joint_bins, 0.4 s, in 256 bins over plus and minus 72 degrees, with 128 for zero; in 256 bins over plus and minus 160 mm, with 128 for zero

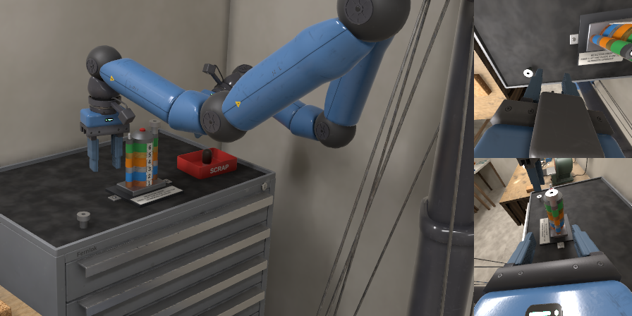R joints 35 7 98 67 -100 102, 510 -270 140, 47 78 -42, 86 -51 0, 72. L joints -23 42 63 0 -105 -25, 620 -11 119, -1 -1 -100, -74 -68 1, 41. Torso joints 839. Base. Camera 46 1407 705, 18 -92 -35, -97 -22 6

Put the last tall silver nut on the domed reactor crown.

128 128 128 128 128 128 196 139 123 124 128 137 163 111 128 128 128 128
